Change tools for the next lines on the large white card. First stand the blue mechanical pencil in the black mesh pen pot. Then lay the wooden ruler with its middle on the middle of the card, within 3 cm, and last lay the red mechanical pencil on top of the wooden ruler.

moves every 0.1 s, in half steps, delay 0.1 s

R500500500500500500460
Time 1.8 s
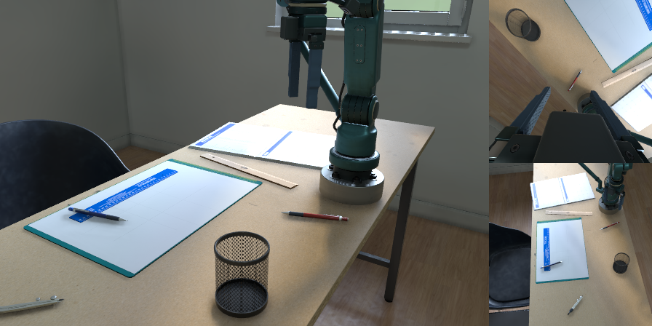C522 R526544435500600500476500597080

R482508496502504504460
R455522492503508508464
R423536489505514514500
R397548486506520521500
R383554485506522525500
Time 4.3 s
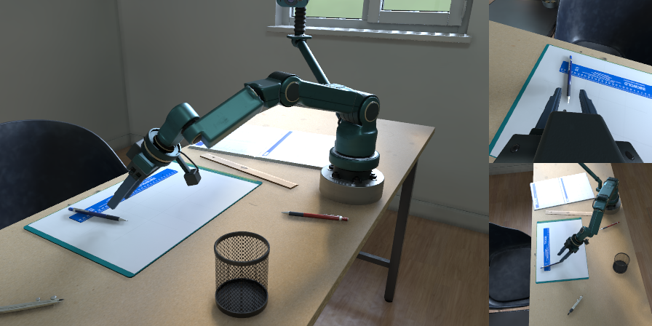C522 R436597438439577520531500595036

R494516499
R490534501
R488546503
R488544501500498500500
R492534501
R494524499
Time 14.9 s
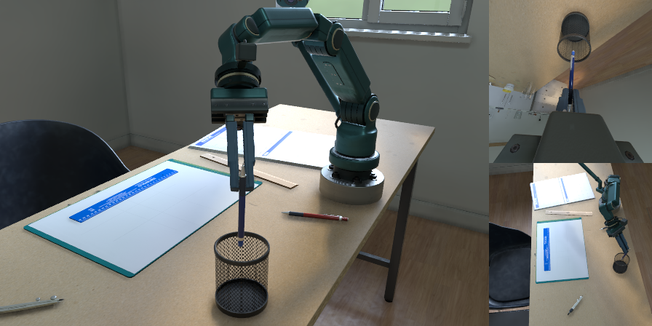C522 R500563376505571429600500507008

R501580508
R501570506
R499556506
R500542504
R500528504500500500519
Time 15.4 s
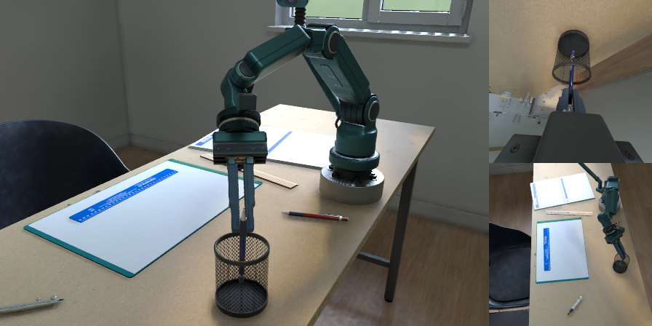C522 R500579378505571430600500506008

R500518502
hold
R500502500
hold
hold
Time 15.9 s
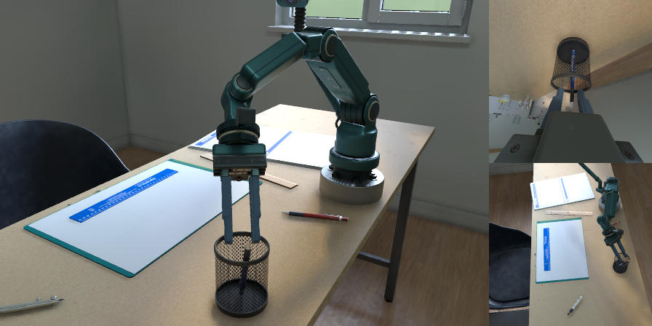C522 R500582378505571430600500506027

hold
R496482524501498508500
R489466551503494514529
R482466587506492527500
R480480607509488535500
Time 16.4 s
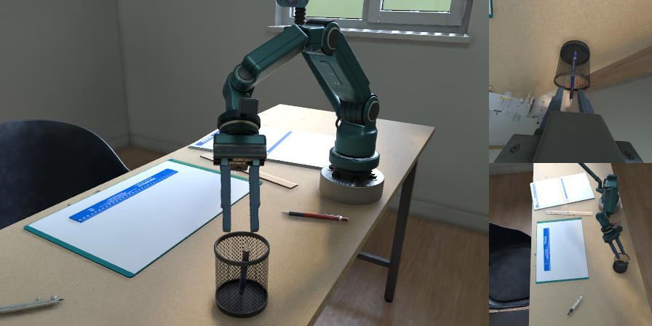C522 R498578385501572431599507509056

R479500619510486541500
R481514621512486541500
R481524619514486539500
R481528615515488537500
R482532613517490536500
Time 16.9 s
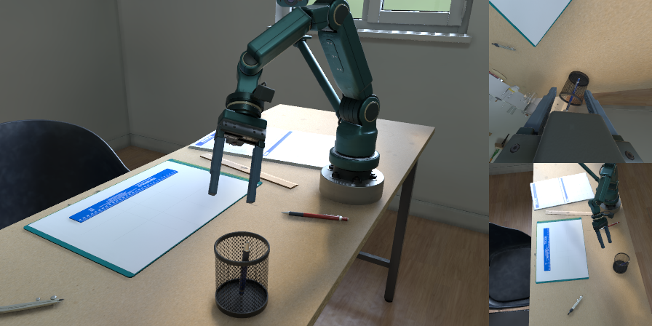C522 R494580411485576436591535520056

R484532611517492534500
R484534613521494532500
R483534615523494532500
R485534621527496533500
R486534625531498531500
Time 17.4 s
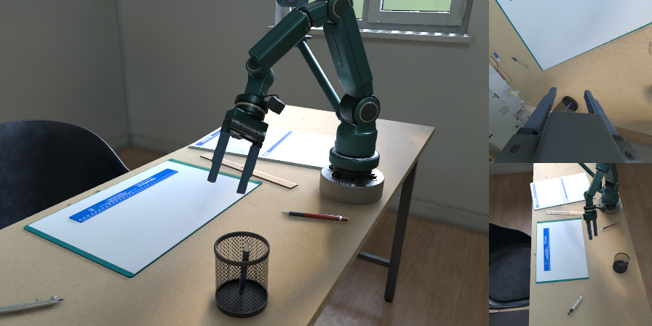C522 R491587436468579447579553531056

R490530626537500530500
R495526622540502526500
R497520618542502524500
R500516614544502522500
R500510610544502520500
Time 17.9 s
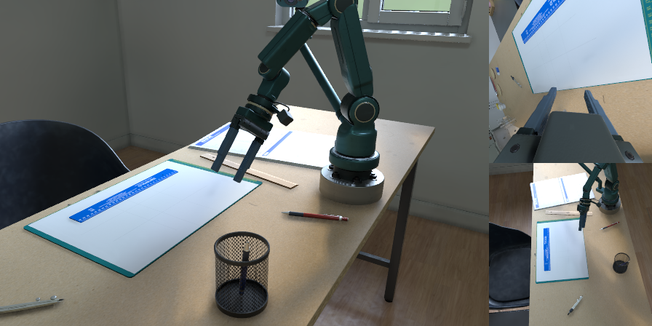C522 R490592462452583470568556547056

R498506606547502516500
R496504604547504514500
R495504602547504514500
R495504602545504512500
R495506600547504510500
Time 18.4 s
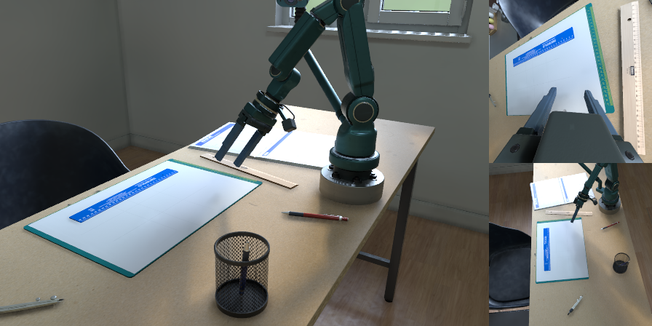C522 R490592485443582500563544564056

R497508598548504506500
R497510594548504502500
R502512593546504498500
R506514591547506494500
R509516581543506492500
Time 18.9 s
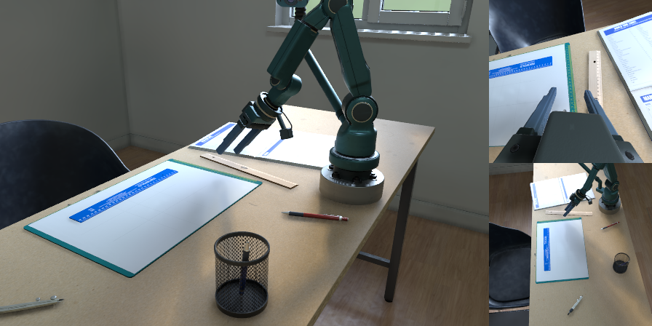C522 R490594506442576529564521574056

R510516571537504491500
R507516555529502493500
R506516541523502494500
R504512524
hold
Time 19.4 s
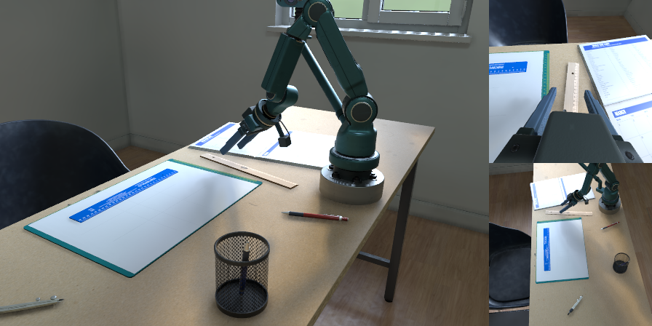C522 R491598518447571547566500575056

hold
hold
R496518504
R491534505
R487548507
R488550505
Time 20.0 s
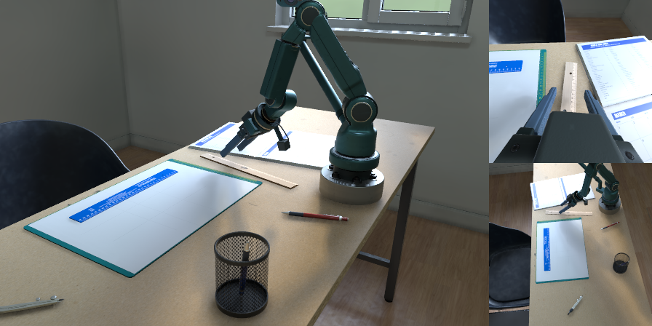C522 R490601518447571547567500575056

R489540505
R494526503
R496512502
hold
R498508500498498500460
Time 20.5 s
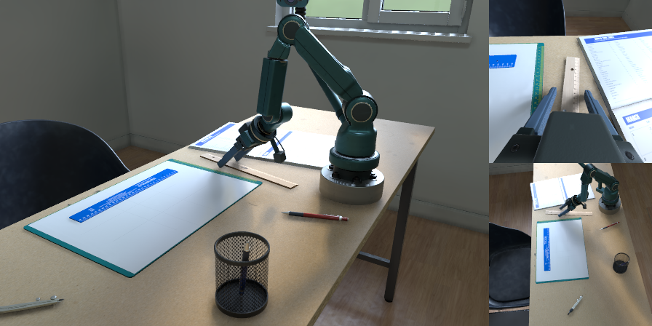C522 R489607519447570548567500574056

R498508500498498500460
R498508500498498500460
R498508500498500500490
R498508500498500500490
R498508500498500498490
hold
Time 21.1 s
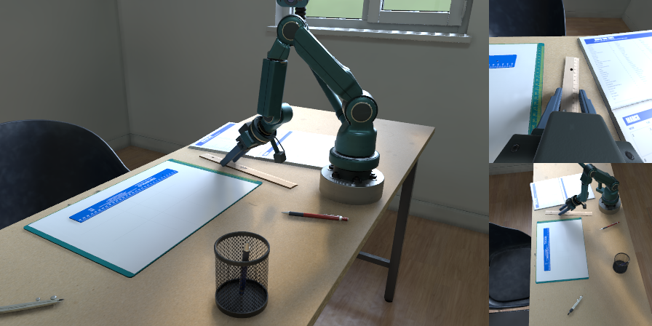C522 R489607519446570548567500575033

hold
hold
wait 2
R500494500
R496480498498498500500
R487462491500492500500
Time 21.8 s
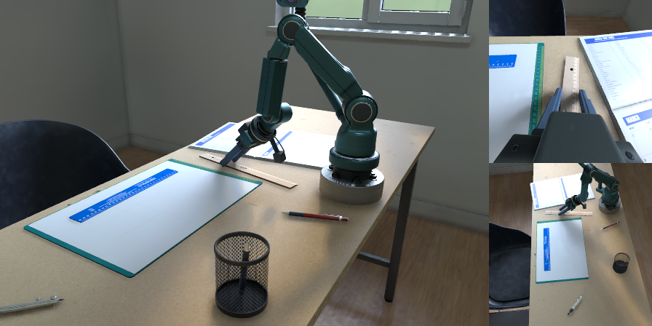C522 R488606519447571547566500575033

R472452479504482498500
R455452462506470499500
R440456448506462499500
R433464440504456498500
R430470433502454498500
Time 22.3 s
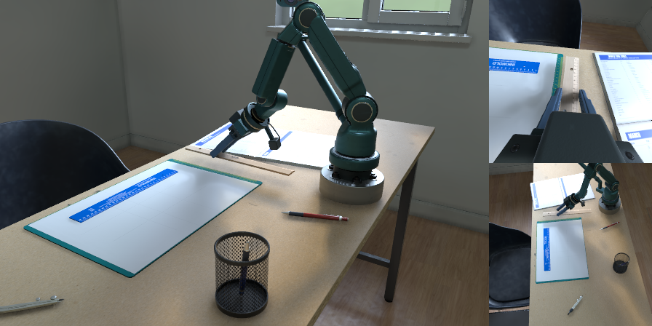C522 R479597511439570537549497587033

R432474431500454496500
R434480428500454496500
R436484428498454496500
R441490426497454494500
R444492429495456491500
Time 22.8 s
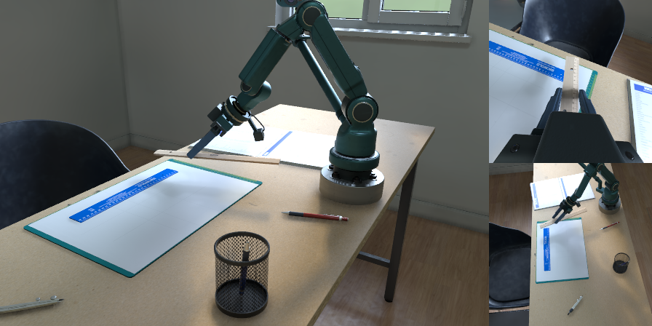C522 R464593496432572514516496599033

R446494427493456491500
R450494427495456491500
R453492425495454493500
R457490424496454496500
R461490424496454498500
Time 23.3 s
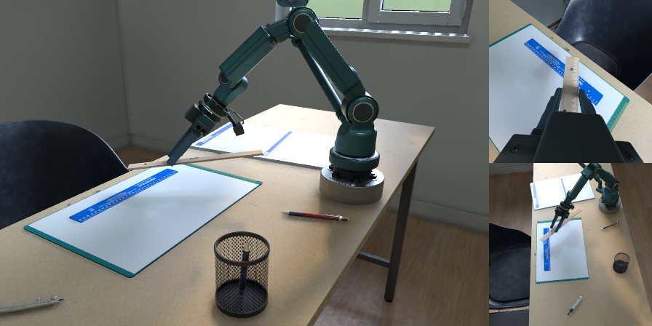C522 R453592480437576488482500598033

R465492424496454500500
R469494427496454500500
R473498427496454502500
R476502432498454502500
R480508436498456504500
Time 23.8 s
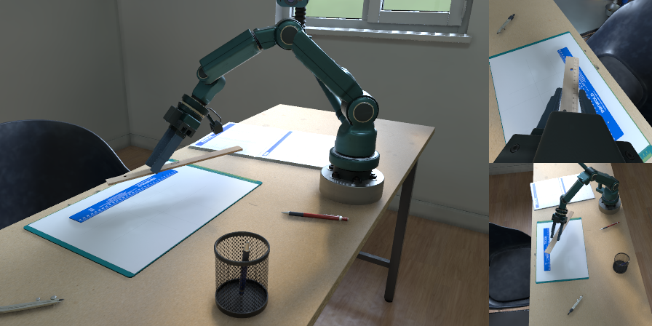C522 R446591464445576466449502586033

R485514440497456506500
R489520445495456506500
R493522449493456507500
R496524455493460507500
R499522464495466508500
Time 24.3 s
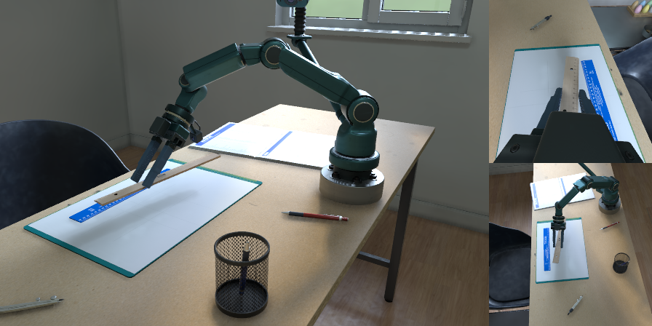C522 R444596452456572447423501564033

R501522472495472506500
R502520478495480506500
R501514486498488504500
hold
hold
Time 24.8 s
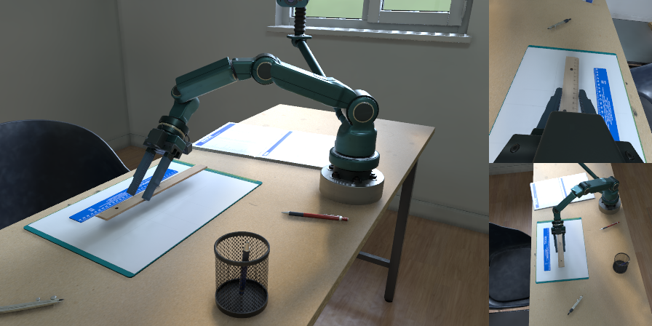C522 R444599447462570439415500553033

hold
R498512498
R497524494
R495534491
R495534491
R495526493
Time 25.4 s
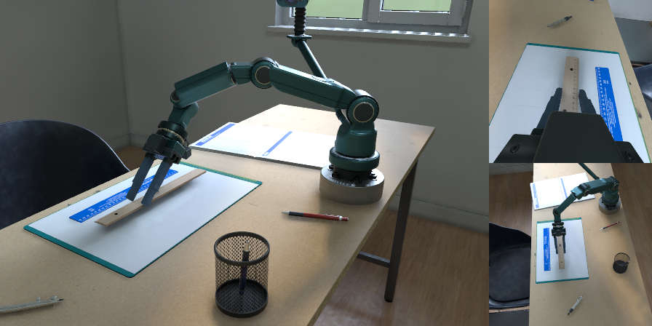C522 R443603446462570439415500552033

R496518496500500500514
hold
hold
hold
hold
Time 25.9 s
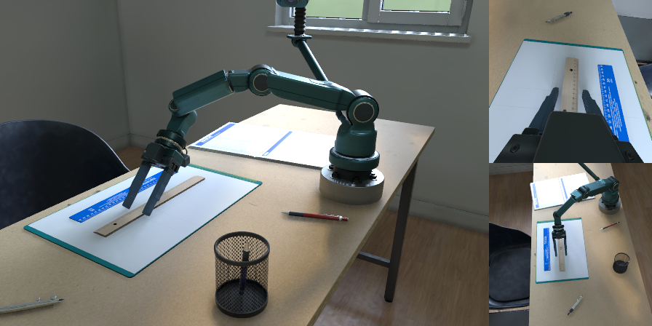C522 R443606445462570439415500552047

hold
R514480503503504492500
R528460505505510484500
R544450504508516475500
R554456501509522469489
R564464500511526465500
R570470498511526465500
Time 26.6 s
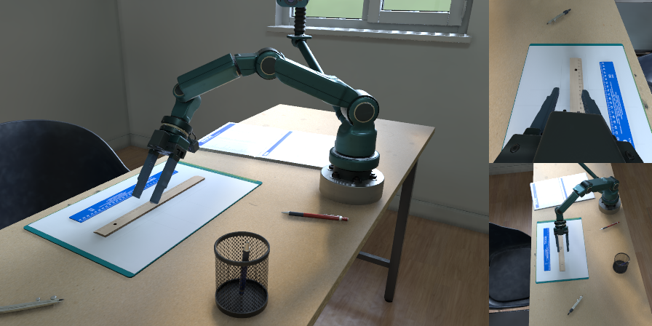C522 R450598446467578446422510561036

R574476499513526465500
R580484499513528465500
R585490498511528465500
R589496498511528465500
R593500496511526463500
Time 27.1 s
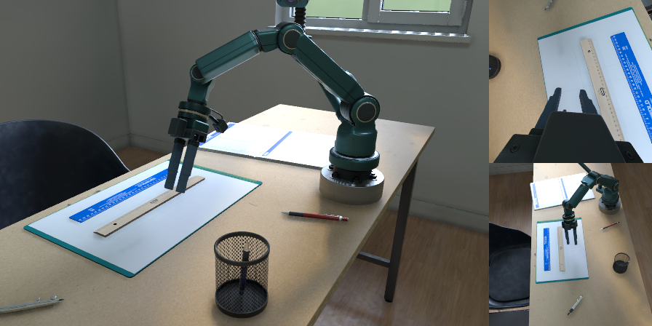C522 R467594445479589459440522577036

R597502497511526463500
R601504497513526463500
R604504500515528465500
R606504500517528467500
R606502500517528467500
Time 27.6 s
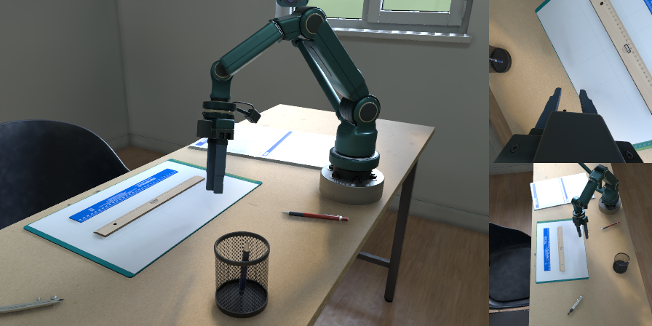C522 R489595445497596471464526590036

R606502500517528467500
R606504500519530470500
R604504500519530470500
R602504499519530472500
R599504499519532472500
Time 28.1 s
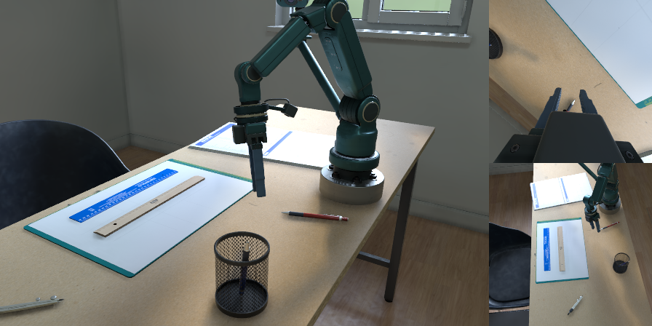C522 R515595444516597484493517598036

R595506499518532474500
R584506500518530476500
R574506501516526477500
R560510504514520481500
R546512502511514487500
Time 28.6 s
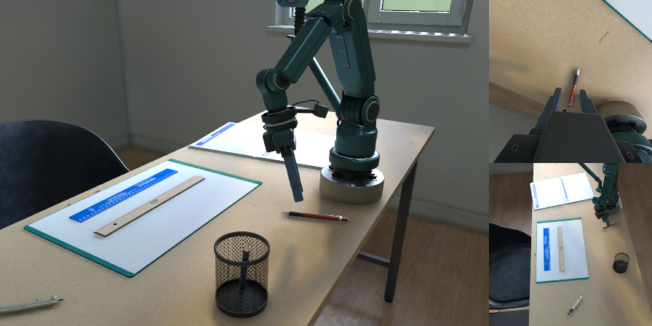C522 R532597444529595491515505599036

R528510503507508493500
hold
hold
hold
R502518498
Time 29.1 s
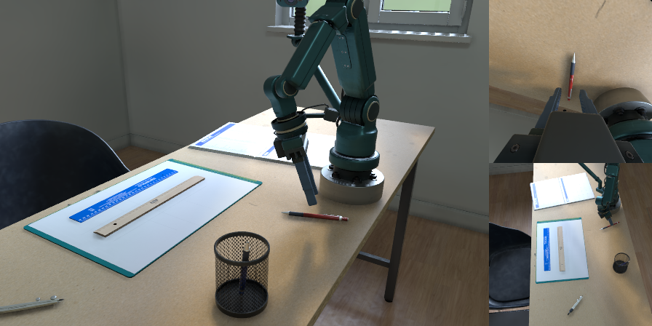C522 R536598445533594493520500598036

R504534498
R506546499
R506544501
R504536500
R502524500
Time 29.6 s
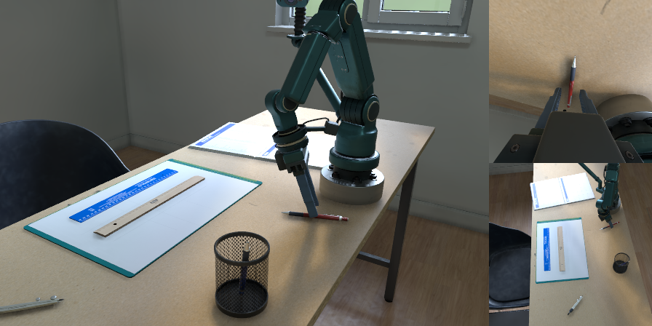C522 R537606444533594493520500598036

hold
R500504500
hold
R500500500500500500464
hold
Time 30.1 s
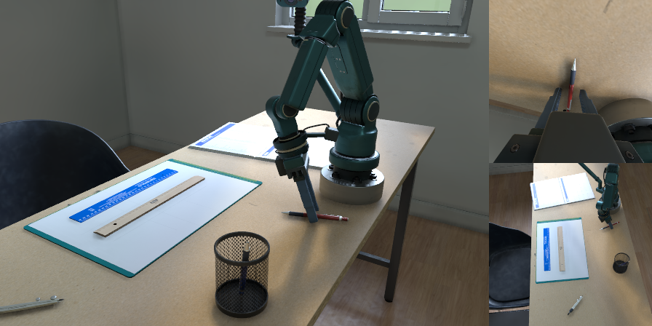C522 R538608444533594493520500598036

hold
hold
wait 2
R500486500
R498472500500504500500
R482458496500514500500
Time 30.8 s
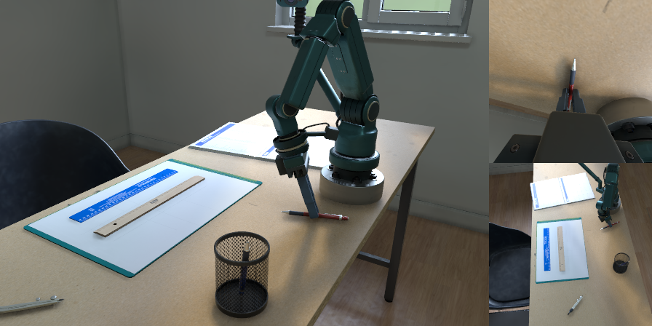C522 R537606444533594493520500598008

R464452495500528498500
R448456493502538498500
R440466495502544500500
R434474498502548500500
R432480502502548500500
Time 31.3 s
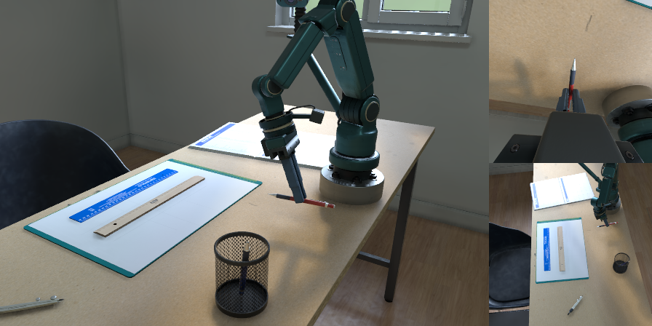C522 R527597443531594485546499589008

R427484503504548500500
R425488505504548502500
R423492507504548502500
R421494509502548502500
R417496508502548502500
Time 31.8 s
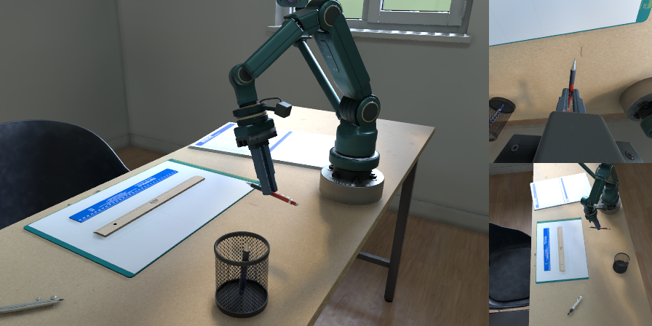C522 R510595445524594477575497566008

R415498510502548502500
R415500510502548504500
R415502512502548504500
R414500514500548504500
R414498516500548504500
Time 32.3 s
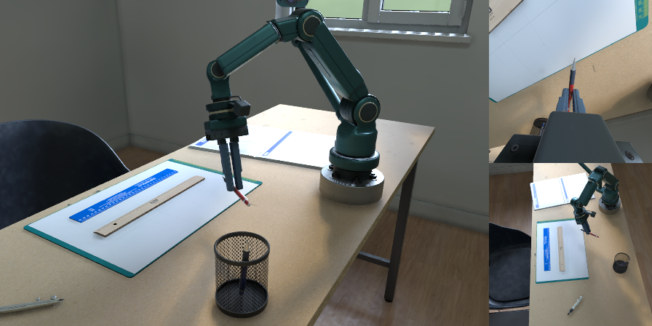C522 R492594447512595471594498535008

R418496519498548504500
R420496519498548504500
R422498519498548504500
R422500521500548502500
R424504521500548502500
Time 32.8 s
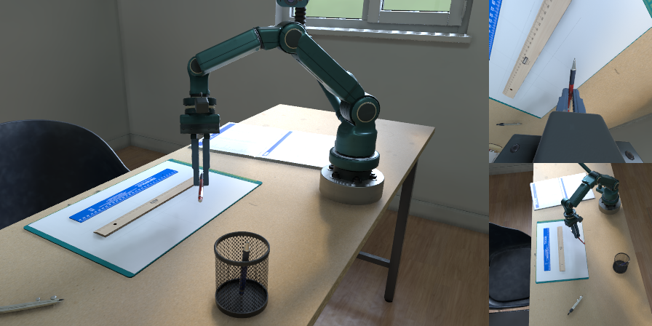C522 R472594452498595468600500495008

R426506521500546502500
R430512522498548502500
R434514524498546502500
R440518523498544502500
R448518519500540502500
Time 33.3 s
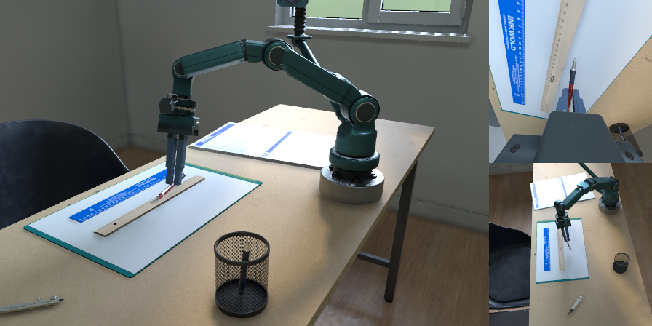C522 R459596457488594469593500464008

R459520514500532500500
R469518511500524500500
R481512506500514500500
R492506503
hold
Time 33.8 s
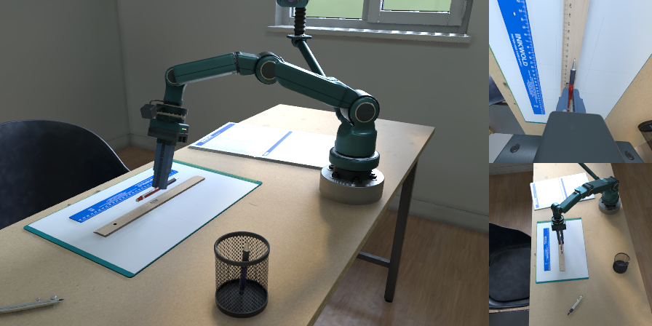C522 R453600459483594471586500449008

hold
hold
R498518498
R496536496
R498540496
R498526496500500500517
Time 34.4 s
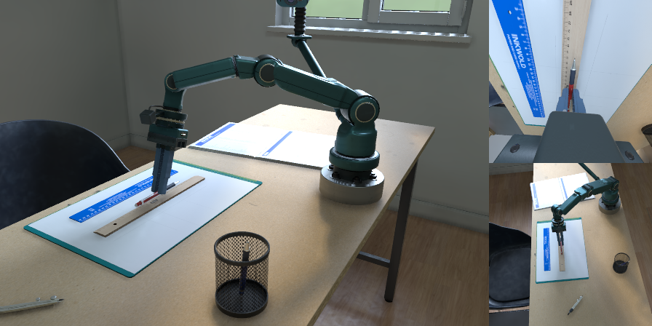C522 R452604459483594471586500449008

R500512498
hold
R500502500
hold
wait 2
R502472504500500500540
